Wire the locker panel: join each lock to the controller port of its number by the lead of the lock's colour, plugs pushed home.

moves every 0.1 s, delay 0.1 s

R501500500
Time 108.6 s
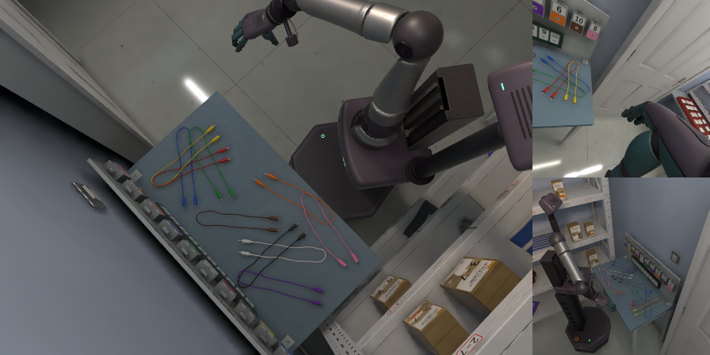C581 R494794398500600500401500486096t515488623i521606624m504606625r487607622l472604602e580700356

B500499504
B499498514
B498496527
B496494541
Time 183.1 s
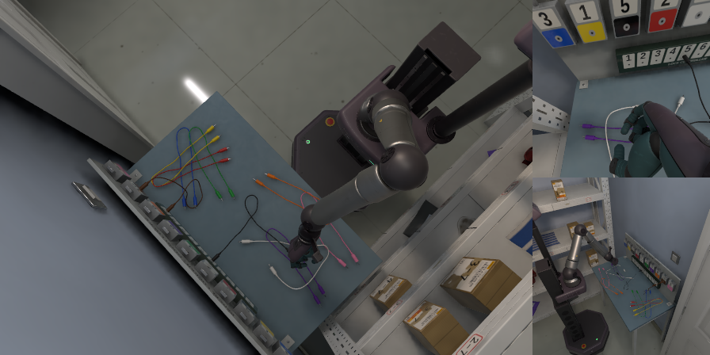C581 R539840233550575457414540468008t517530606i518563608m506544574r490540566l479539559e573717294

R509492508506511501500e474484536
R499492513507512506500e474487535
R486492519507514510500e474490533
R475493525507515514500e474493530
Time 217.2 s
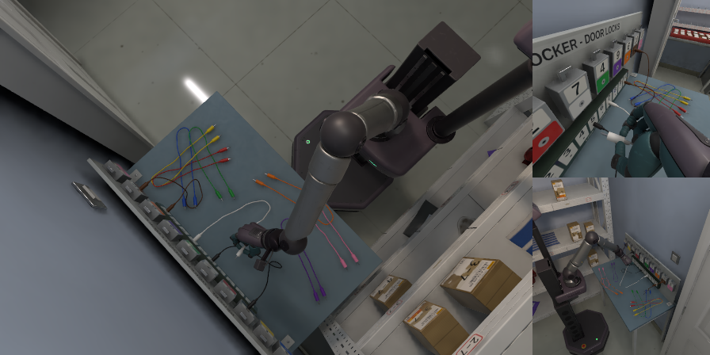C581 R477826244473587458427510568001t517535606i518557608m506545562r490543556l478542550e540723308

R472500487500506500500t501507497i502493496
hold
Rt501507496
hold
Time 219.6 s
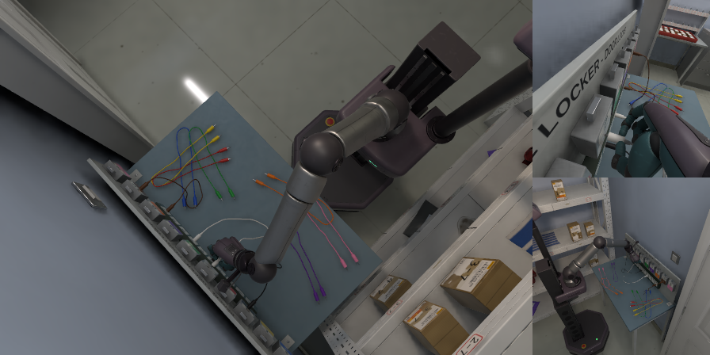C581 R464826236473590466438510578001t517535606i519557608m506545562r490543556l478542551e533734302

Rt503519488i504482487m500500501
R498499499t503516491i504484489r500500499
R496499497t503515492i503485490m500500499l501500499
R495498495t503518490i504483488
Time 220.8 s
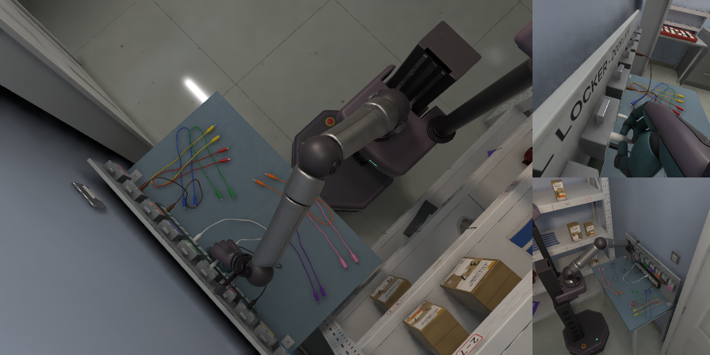C581 R463826234473590467438510578000t514537605i518559608m506545563r490543555l478542550e532737300

hold
R499497499t504514492i504484491
R502497503t500499500i500499500
R504495505t500498500i500502500
R508492507t500496500i499504500
R517488514500499500500t501494502i500505499m500499503r500499502l500499501
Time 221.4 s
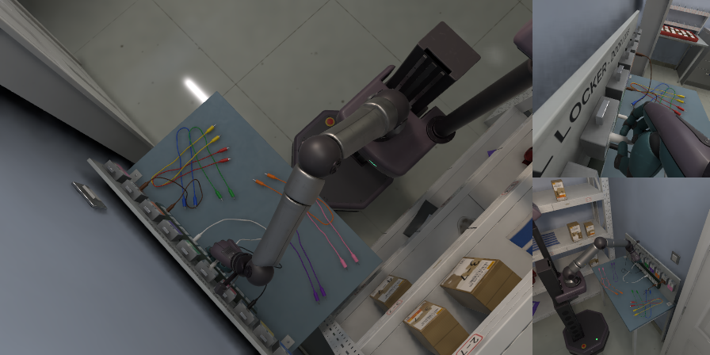C581 R463825235473590466438510578001t514536605i518560609m506545563r490543555l478542550e533735301

R528485520500497500500t502495501m500499507r500498506l501498505
R545489523500492501500i500502499m500498507r500499504l500499504
R560498521500485502500t502499500m500499507r500497504l501498504
R572510515500479502500i500499500m500500505r500499505l500499504
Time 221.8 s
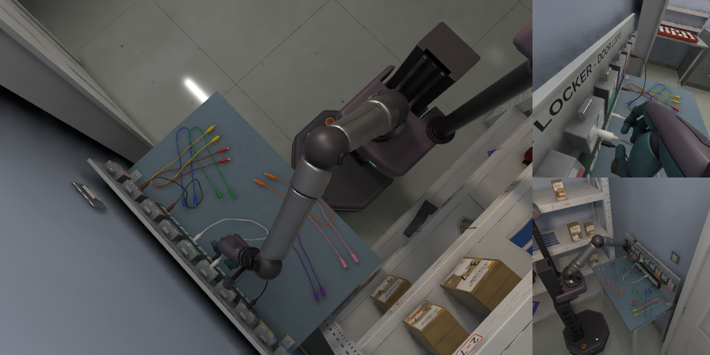C581 R472822240474590465434510575008t516531606i518564608m506543570r490541560l478540554e539725307

R577519510500474502500l501499504
R578525506500472502500l500500503
R578528504500471503500r500500502
R579530503499471503500l500500501
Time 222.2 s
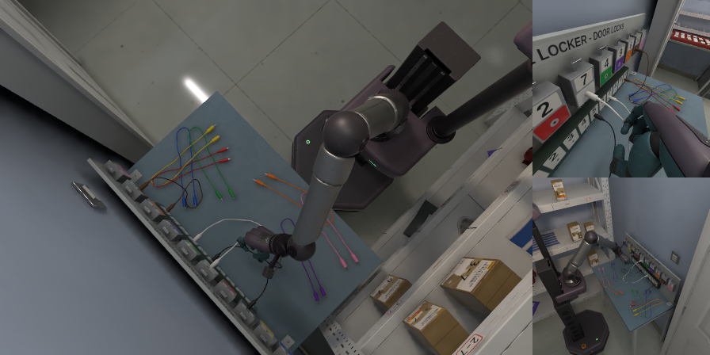C581 R495827242481589459417508555008t517530606i518563608m506543574r490540565l479539559e548717310

R579530502499470502500r500500501
R579530502499470502500m500500501
R578530502499470502500
R578530502498470502500
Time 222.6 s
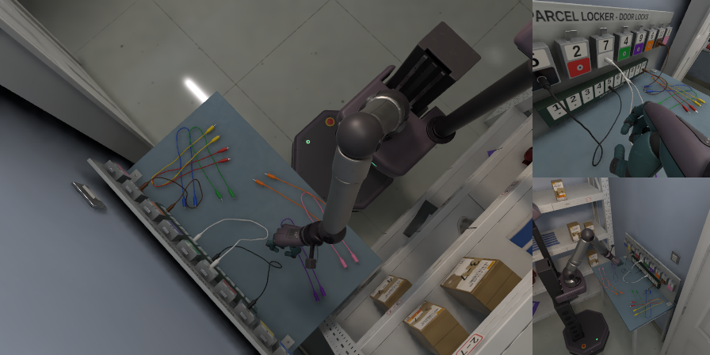C581 R520836242492588454404505526008t517530606i518563608m507543574r490540566l479539559e553716306

R578529501498470502500e497515478
R579529501497470501500
R578529501497470501500
R579529501497470501500
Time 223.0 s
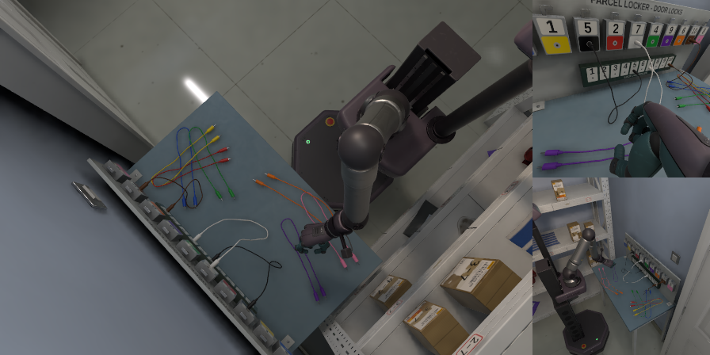C581 R544846242505588452400503495008t517530606i518563608m507543574r490540566l479539559e552721299

R577530500497471501500
R571535501497473501500
R562540501497477500500
R544542502498483500500
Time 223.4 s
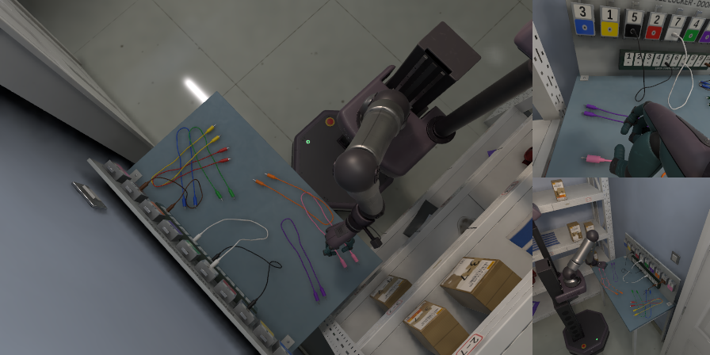C581 R568856242518587453406500465008t517530606i518563608m507543574r490540566l479539559e552734285

R527539501
R513527502499495500500
hold
R502506502
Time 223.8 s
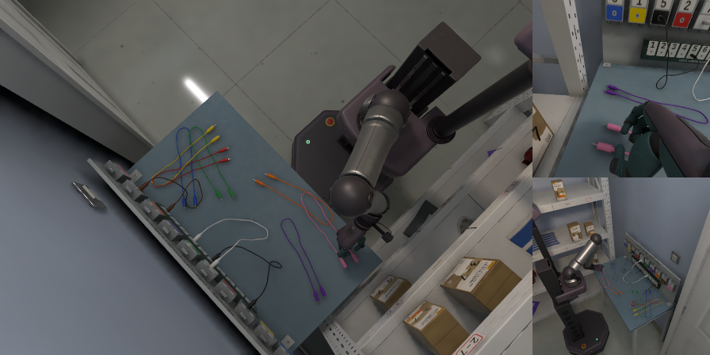C581 R577867242524586454411500454008t517530606i518563608m507543574r490540566l479539559e551746277

hold
hold
hold
hold
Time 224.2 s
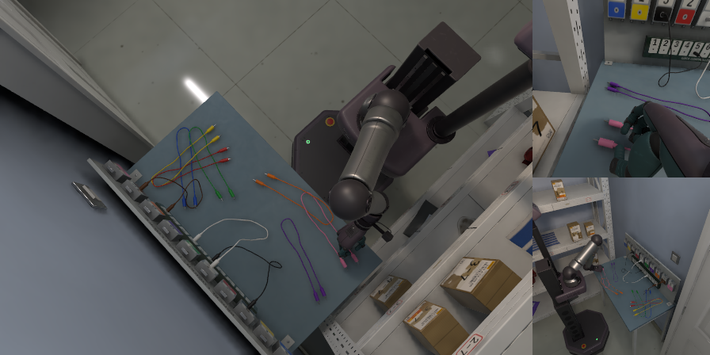C581 R577868242524586454411500454008t517530606i518563608m507543574r490540566l479539559e551747276

hold
hold
R499499501
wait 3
R503504496500503500500
R506510491500507500500
R508516488500508500500
R508519489500508500500
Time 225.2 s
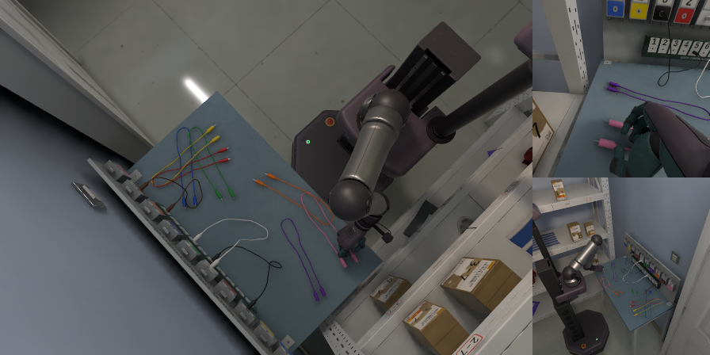C581 R578870240522586454410500457008t517530606i518563608m507543574r490540566l479539559e553750274

R505519493
R503516497
R502511500
hold
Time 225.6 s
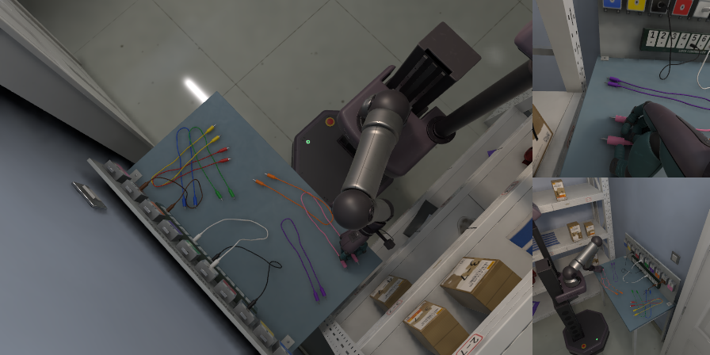C581 R579876238519586452407500462008t517530606i518563608m507543574r490540566l479539559e555756270

hold
R500500501
hold
hold
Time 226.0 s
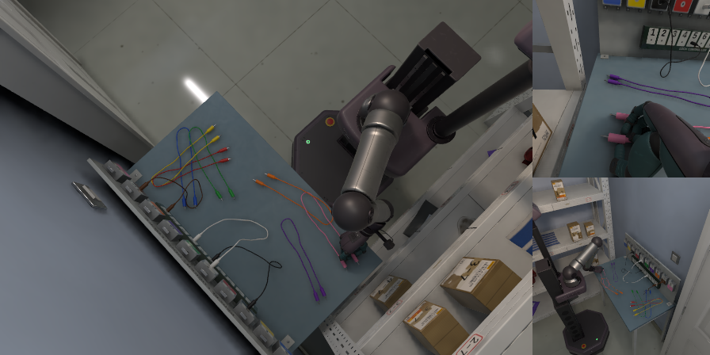C581 R579877238519586452407500462008t517530606i518563608m507543574r490540566l479539559e555756270

hold
hold
R500500501t500505500i500495500
hold
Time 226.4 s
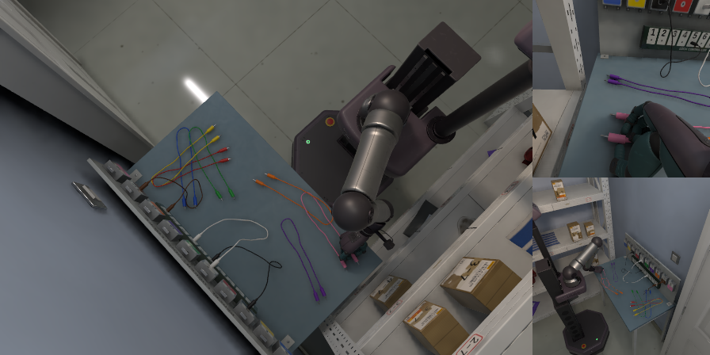C581 R579877238519586453407500462008t517531606i518563608m507543574r490540566l479539559e555756270

Ri500495500
Rt500501500i500499500
Rt501502498i501495497m500500499r500500499l500500499
R499499501t501507496i502491495m500500497r500500497l501500497
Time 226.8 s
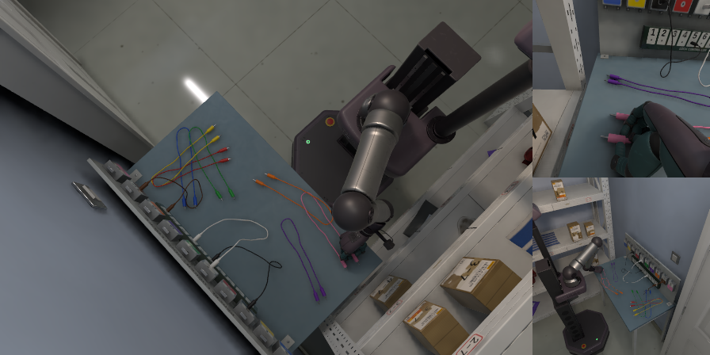C581 R579877238519586452407500462002t517534607i518559608m507543574r490540566l479539559e555756270

R497489502500501500500t502511494i503487493
R491476503500503500500t501508496i502492496m500500497r500500497l501501497
R476465508500507499500t500505497i499495498m500500497r500500497l501501497
R459460513501511498500t500505497m500500497
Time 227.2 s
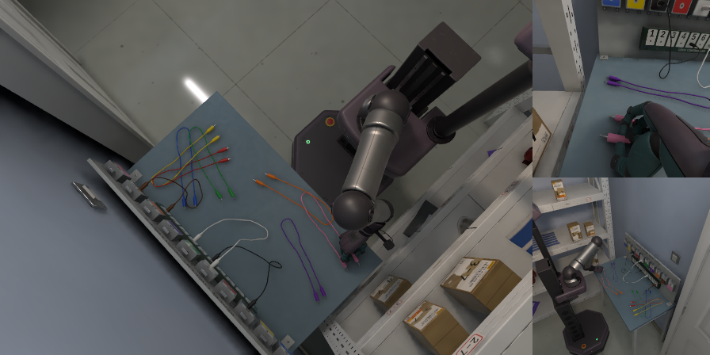C581 R578873238519586452407500464001t518534606i521557607m507543571r490540562l479539556e554751273

R444460518501515498500m500500497r500500497l500500498
R434461521502517497500m500500497r500501497l500500498e475451552
R429463523502519497500
R427464524502520497500m500500497r500501498l500501498
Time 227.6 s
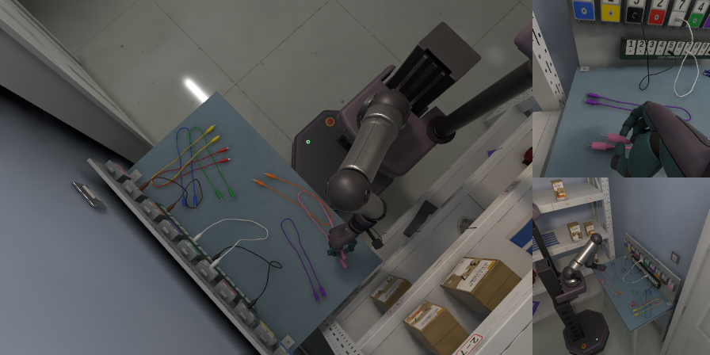C581 R561861243513586451402503479001t518534606i519557607m507544567r490540559l479540553e546735288

R426465524501520497500
R426465524501520497500
R426465524501520497500m500501498r499501499l500501499
R426465523501520497500
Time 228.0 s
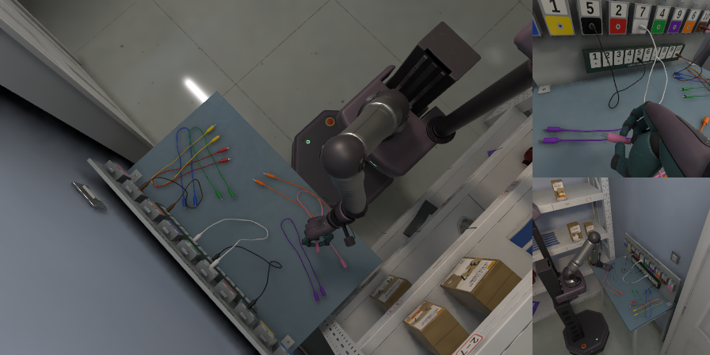C581 R538850249506587450400506500001t518534606i519557607m507544565r490541557l479541552e545722304

R426465524501520497500
R426465523500520497500m500501499r500501499
R425468523500520496500
R424471523500520496500
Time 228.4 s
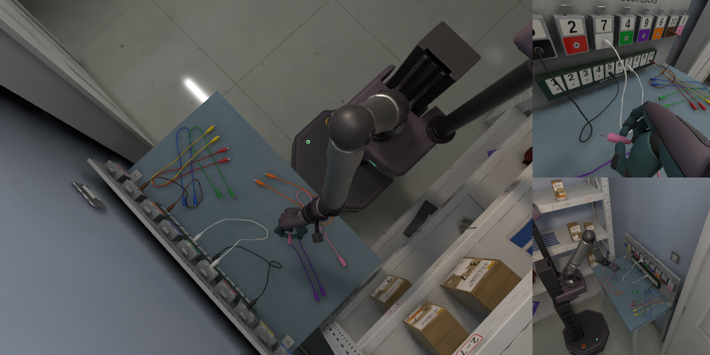C581 R514840256498587451403510521002t518534606i519557607m507545563r490542556l478542551e549713316

R422477524500520497500e498496515
R421483524500520497500e488503511
R420492525499520497500
R421501525499520497500
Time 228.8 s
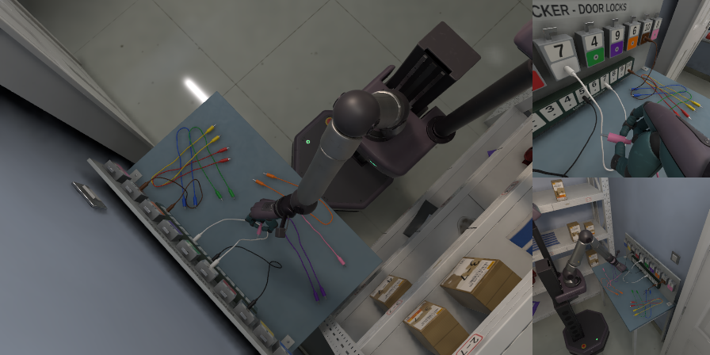C581 R490833263491587452410513541002t518534606i519557607m507545562r490542556l478542551e547713320

R423514524499521497500
R426525523499521497500
R430538522499521496500
R435546519499520497500t500506497i501494497r500501500
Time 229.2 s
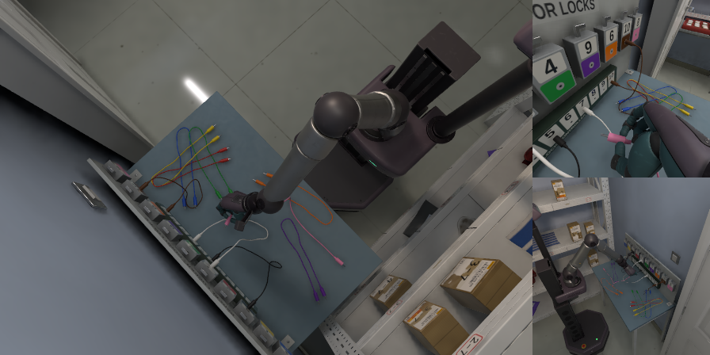C581 R466838270484587454422517560002t518534606i519557607m507545562r490542556l478542551e534723319

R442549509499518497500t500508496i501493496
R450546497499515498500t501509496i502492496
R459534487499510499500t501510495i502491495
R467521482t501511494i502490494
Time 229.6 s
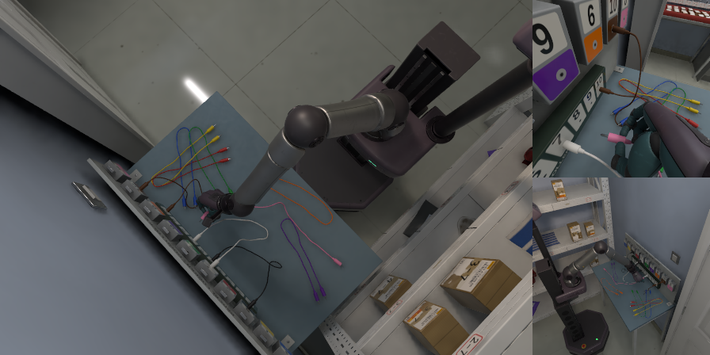C581 R447852273479588457435521573001t518534606i519557607m507545562r490543556l478542551e521739316

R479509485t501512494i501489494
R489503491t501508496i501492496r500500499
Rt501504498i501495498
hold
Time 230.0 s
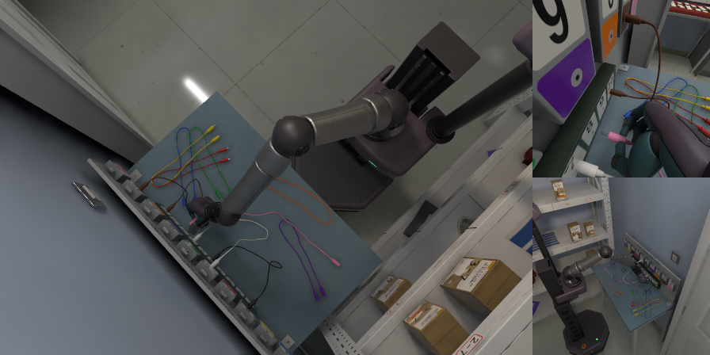C581 R440856268478588457437521575001t518535606i519557607m507545562r490543556l478542551e518745315

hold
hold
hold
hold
